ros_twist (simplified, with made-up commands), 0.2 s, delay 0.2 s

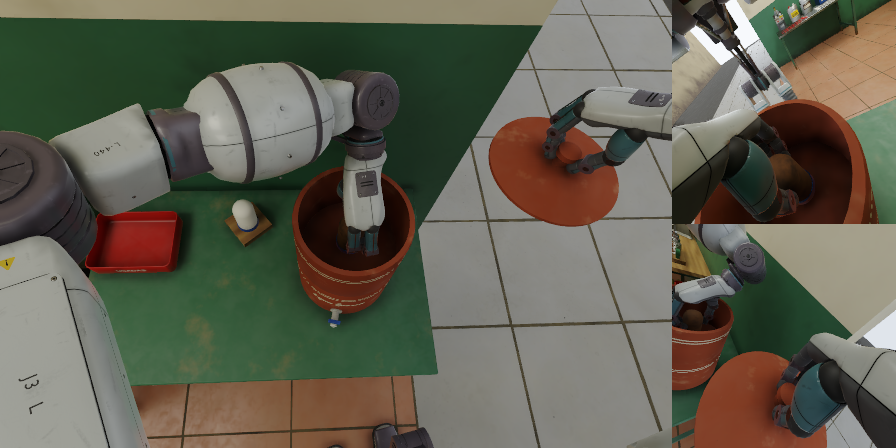R 511 -392 428, 5 2 -100, 91 41 6, 18, tips 21 37 153, 29 78 154, 5 75 154. L 545 -44 271, 1 1 -100, 100 -8 1, 42, tips 20 -24 153, 32 -89 155, 6 -86 154. Camera 286 100 925, 39 -16 -91, -29 -95 4

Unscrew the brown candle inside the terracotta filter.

right_twist: {linear: {x: -0.002, y: 0.001, z: 0.002}, angular: {x: 0.00, y: 0.00, z: 0.00}}
right_gripper: {position: 0.004}
right_thumb: {thumb_x: 0.000, thumb_y: 0.000, thumb_z: 0.000}
right_index: {index_x: 0.000, index_y: 0.000, index_z: 0.000}
right_middle: {middle_x: 0.000, middle_y: 0.000, middle_z: 0.000}
left_twist: {linear: {x: -0.001, y: 0.001, z: 0.003}, angular: {x: 0.02, y: 0.01, z: 1.97}}
left_gripper: {position: 0.027}
left_thumb: {thumb_x: 0.000, thumb_y: 0.000, thumb_z: 0.000}
left_index: {index_x: 0.000, index_y: 0.000, index_z: 0.000}
left_middle: {middle_x: -0.003, middle_y: -0.005, middle_z: 0.001}
